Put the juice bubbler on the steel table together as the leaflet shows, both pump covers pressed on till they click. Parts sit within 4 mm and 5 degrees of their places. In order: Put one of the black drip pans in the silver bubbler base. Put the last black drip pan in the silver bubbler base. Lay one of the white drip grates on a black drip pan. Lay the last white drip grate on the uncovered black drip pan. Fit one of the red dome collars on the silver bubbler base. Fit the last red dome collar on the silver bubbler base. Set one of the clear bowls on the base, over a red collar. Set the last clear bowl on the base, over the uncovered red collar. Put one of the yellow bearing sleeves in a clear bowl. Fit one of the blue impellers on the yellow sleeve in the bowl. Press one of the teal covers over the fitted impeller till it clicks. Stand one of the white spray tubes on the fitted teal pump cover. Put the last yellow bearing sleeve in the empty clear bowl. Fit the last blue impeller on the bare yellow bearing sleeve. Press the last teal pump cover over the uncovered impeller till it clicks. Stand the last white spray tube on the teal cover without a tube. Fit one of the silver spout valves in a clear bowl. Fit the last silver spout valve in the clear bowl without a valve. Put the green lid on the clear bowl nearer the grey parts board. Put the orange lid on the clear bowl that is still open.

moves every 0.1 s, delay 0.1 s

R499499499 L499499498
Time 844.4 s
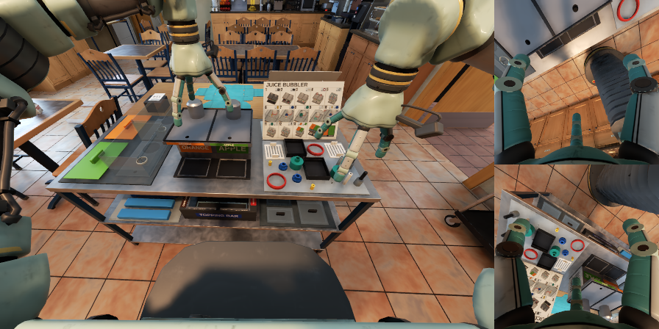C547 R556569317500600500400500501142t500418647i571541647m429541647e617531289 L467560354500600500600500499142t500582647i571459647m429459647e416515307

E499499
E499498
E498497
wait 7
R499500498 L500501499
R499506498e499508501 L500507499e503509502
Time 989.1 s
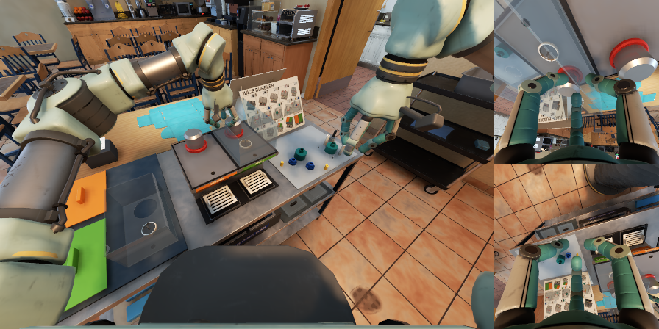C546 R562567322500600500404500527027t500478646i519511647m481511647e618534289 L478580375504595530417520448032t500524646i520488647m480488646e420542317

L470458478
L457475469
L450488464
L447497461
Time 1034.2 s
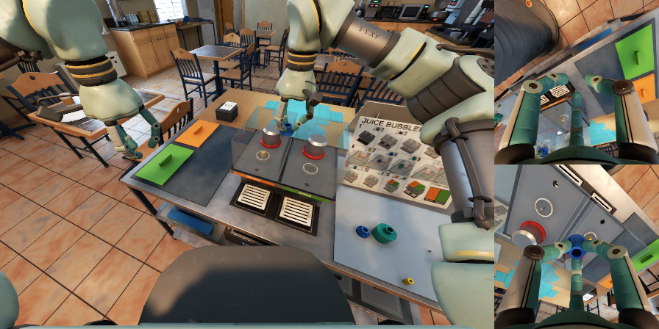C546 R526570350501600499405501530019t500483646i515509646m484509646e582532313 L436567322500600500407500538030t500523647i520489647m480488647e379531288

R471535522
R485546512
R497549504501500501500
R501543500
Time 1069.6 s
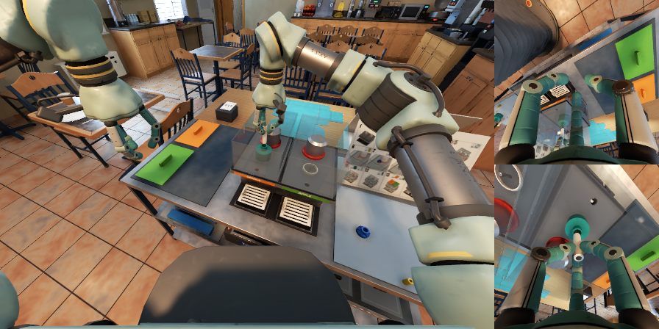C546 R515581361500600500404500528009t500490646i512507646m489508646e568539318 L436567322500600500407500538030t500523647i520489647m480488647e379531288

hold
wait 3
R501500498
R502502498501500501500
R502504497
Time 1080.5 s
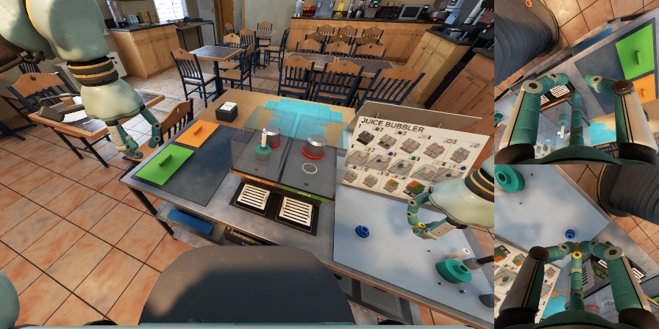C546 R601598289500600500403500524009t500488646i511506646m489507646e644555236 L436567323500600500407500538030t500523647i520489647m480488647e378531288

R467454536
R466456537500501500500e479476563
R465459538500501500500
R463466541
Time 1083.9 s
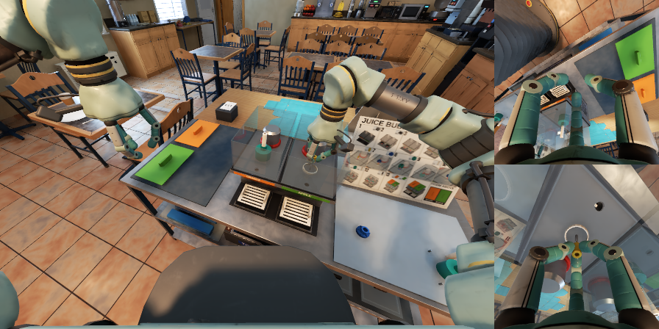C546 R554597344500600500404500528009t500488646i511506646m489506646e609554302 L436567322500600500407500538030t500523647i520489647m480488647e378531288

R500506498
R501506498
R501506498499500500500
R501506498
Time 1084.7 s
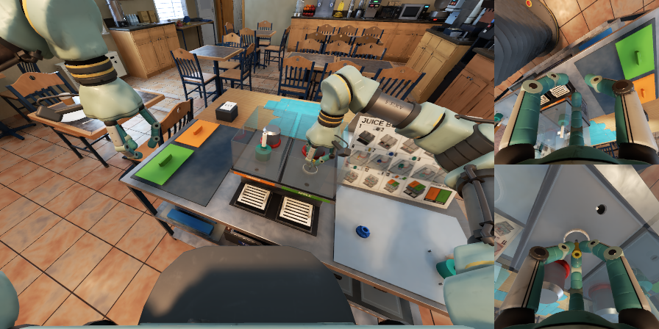C546 R554602344500600498404501528009t500488646i511506646m489506646e609557302 L436567322500600500407500538030t500523647i520489647m480488647e378531288

R500506498
R500506498
R501506498
R500506499
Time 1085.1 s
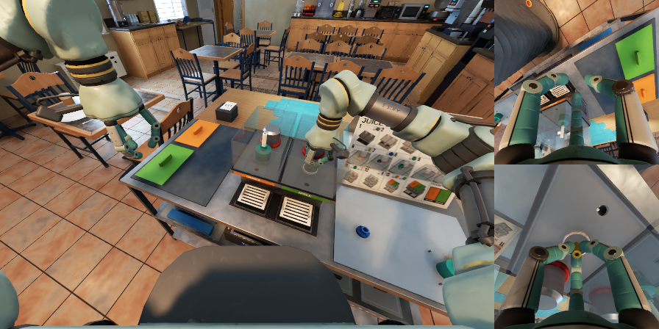C546 R554605344500600497404501528009t500488646i511506646m488506646e609558302 L436567322500600500407500538030t500523647i520489647m480488647e378531288

R500504499
R500502499
hold
hold
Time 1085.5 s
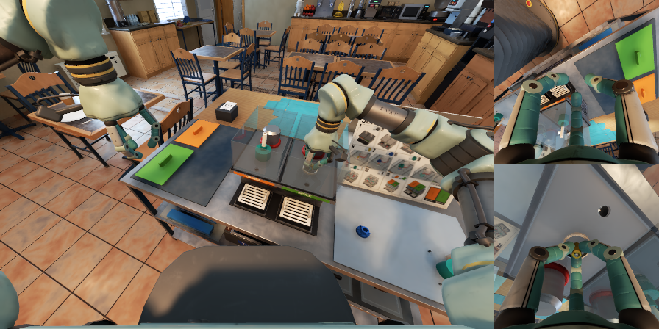C546 R554607344500600497404501528009t500488646i511506646m488506646e609559302 L436567322500600500407500538030t500523647i520489647m480488647e378531288

hold
Rt500506497i494496497m506496497
Rt500501500i499500500m501500500
Rt500499500i501501500m499501500
Rt500497500i502501500m498501500
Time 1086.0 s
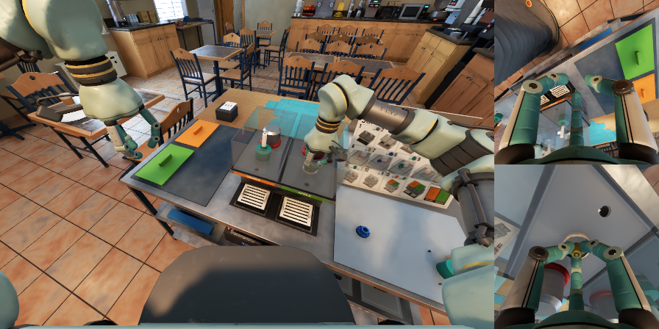C546 R554607344500600497404501528010t500487646i512506646m488506646e609559302 L436567322500600500407500538030t500523647i520489647m480488647e378531288

Rt500496499i503501499m497502499
Rt500494500i505502500m495503500
Rm496502500
Ri503502500
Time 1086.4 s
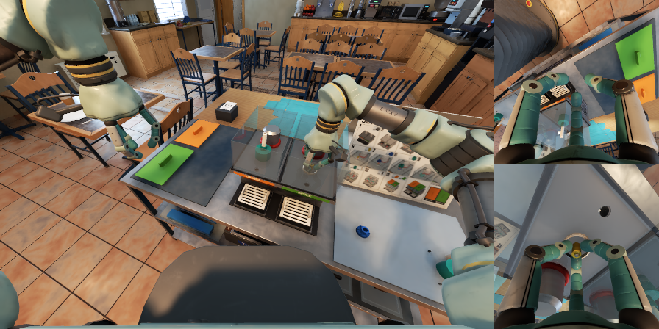C546 R554607344500600497404501528018t500483646i515508646m485508646e609559302 L436567322500600500407500538030t500523647i520489647m480488647e378531288

R500498499i501501500m499501500
hold
R500497499t500498500
R500496498t500499500
hold
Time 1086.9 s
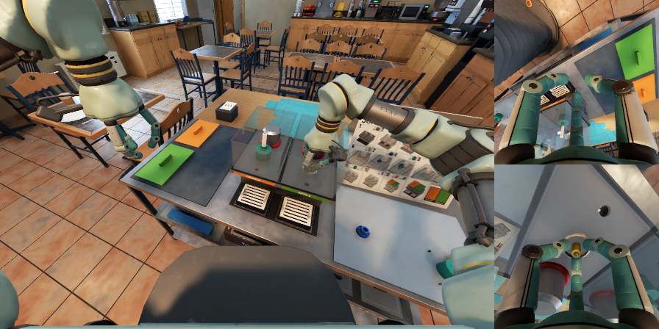C546 R554607344500600497404501528024t500480646i517509646m482510646e609559302 L436567322500600500407500538030t500523647i520489647m480488647e378531288

R501497499
R501498499
hold
hold
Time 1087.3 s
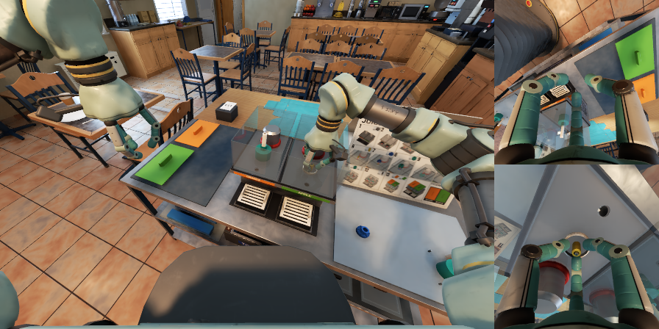C546 R555606344500600497404501528024t500479646i517509646m482510646e609559302 L436567322500600500407500538030t500523647i520489647m480488647e378531288

R500488499
R500476499
R499462499
R499454498
R500445499
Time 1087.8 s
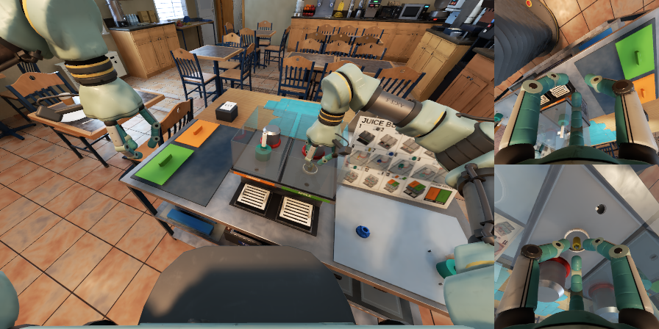C546 R554599344500600497404501528024t500479646i517509646m482510646e608554302 L436567322500600500407500538030t500523647i520489647m480488647e378531288

R501439498t500495500i504503500m496503500
R508439493t500493500i506504500m494504500
R517445485500499499500
R532462475500498500500
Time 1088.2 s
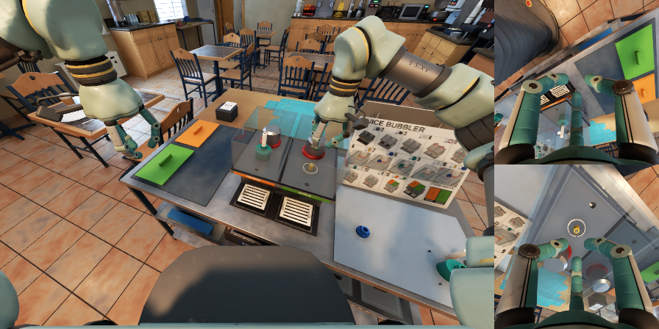C546 R555579343500600497404501528032t500475646i520512646m479512646e607540301 L436567322500600500407500538030t500523647i520489647m480488647e378531288

R543479466501496500500
R552493460500496500500
R554499459500496500500
R552507460500496500500
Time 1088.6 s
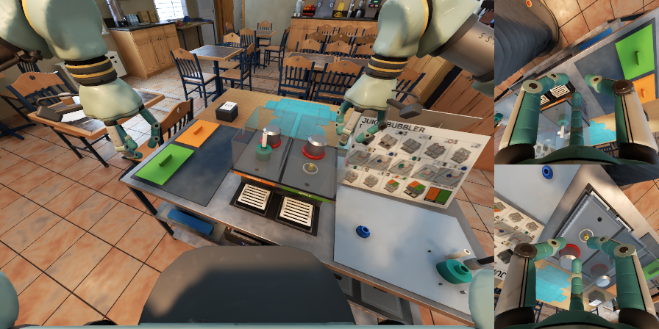C546 R568569333500600498403501524038t500473646i523513646m476514646e618534290 L436567322500600500407500538030t500523647i520489647m480488647e379531288

R548518462500495500500
R541531467500495500500
R535543472500495500500
R528552478500496500500
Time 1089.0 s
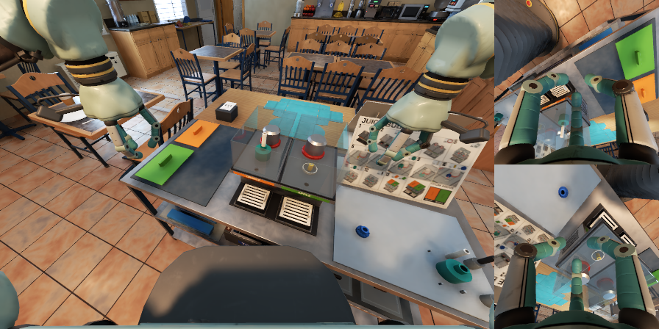C546 R586575320500600499402500519038t500473646i523513646m476514646e631540273 L436567322500600500407500538030t500523647i520489647m480488647e378531288

R523557482500496499500
R519559484501496499500
R518560485501496500500
R518560485501496500500
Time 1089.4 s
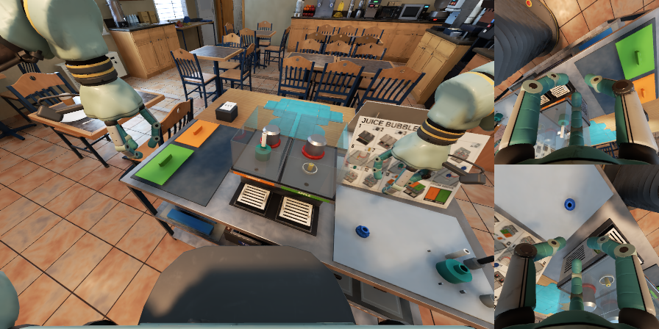C546 R595595313501600499401501514038t500473646i523513646m476514646e638551261 L436567322500600500407500538030t500523647i520489647m480488647e378531288

R518559485501496500500
R516558486501496500500
R513556489
R508550492500498500500
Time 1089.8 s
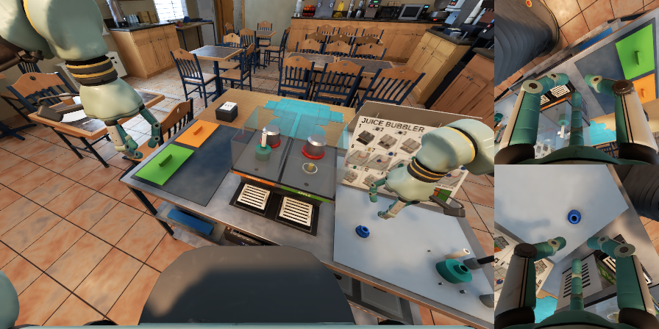C546 R601617308500600500400500509039t500473646i523513646m476514646e642558251 L436567322500600500407500538030t500523647i520489647m480488647e378531288

R505543495
R502533497
R500525499
R499514499
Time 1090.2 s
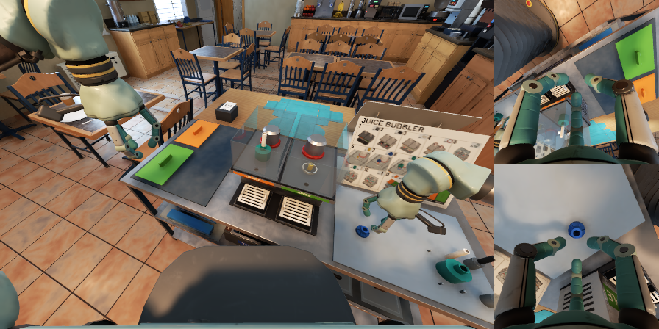C546 R604634306500600499400500507039t500473646i523513646m476514646e642562249 L436567322500600500407500538030t500523647i520489647m480488647e378531288

hold
hold
hold
hold
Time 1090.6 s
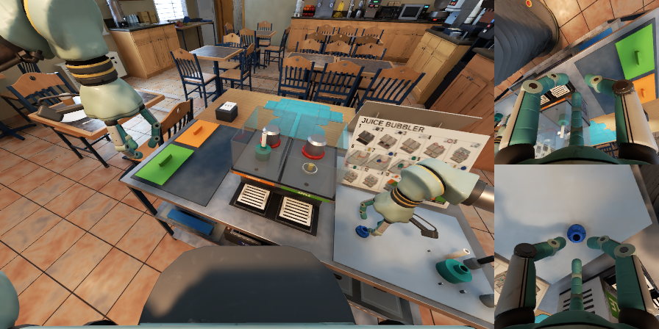C546 R604638306500600500400500507039t500473646i523513646m476514646e642563249 L436567322500600500407500538030t500523647i520489647m480488647e378531288

hold
hold
R499498500
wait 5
R499508499
R499517498
R500525498
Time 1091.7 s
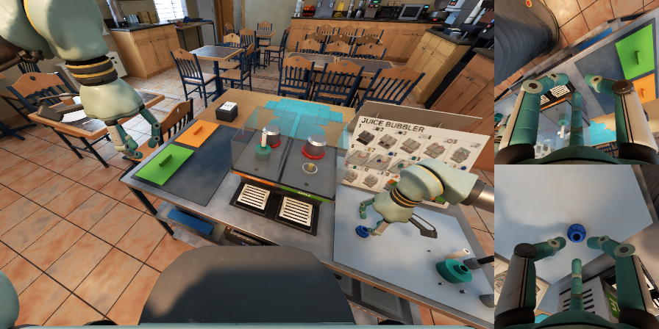C546 R604639307500600500400500507039t500473646i523513646m476514646e642563250 L436567322500600500407500538030t500523647i520489647m480488647e378531288

R500525498501500500500t500504500i497498500m503498500
R500522499i496498500m504498500
R499518499t500504500
R499511499t500504500i496498500m504498500
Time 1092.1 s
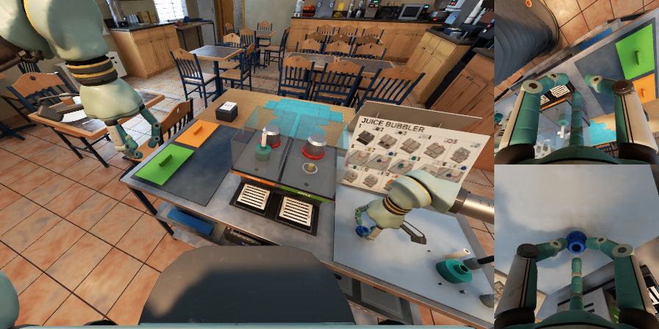C546 R604648306500600500400500507032t500476646i521512646m479512646e641565251 L436567322500600500407500538030t500523647i520489647m480488647e378531288

Rt500504500i496498500m504498500
Rt500504500i496498500m504498500
Rt500505500i501500500m499500500
Rt500503500
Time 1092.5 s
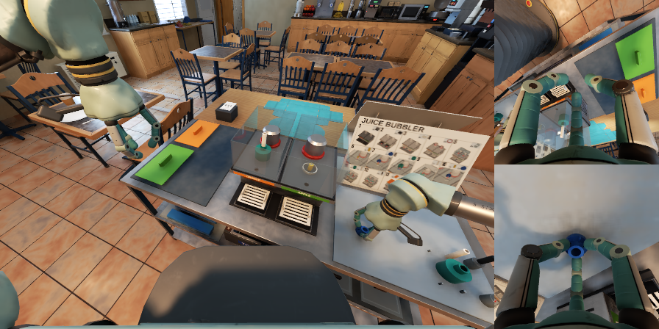C546 R604650306500600500400500507026t500479647i519511647m481511647e641566252 L436567322500600500407500538030t500523647i520489647m480488647e378531288

Rt500504498i494497497m506496497
Rt500505497i490494496m510494496
R499497500t500504498i491495497m507496498
R500488500t500504498m506496498
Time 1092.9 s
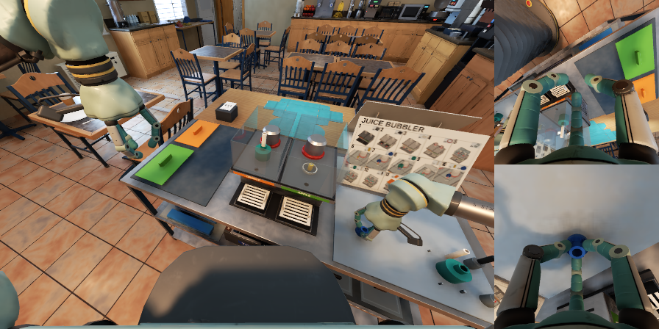C546 R604650306500600500400500507020t500482646i516509646m484509645e641566251 L436567322500600500407500538030t500523647i520489647m480488647e378531288

R500475499t500506498i493496497m507496497
R500461499500501500500t500506497i492495496m509495496
R499452499500502500500
R498443500500503500500t500506497i491495496
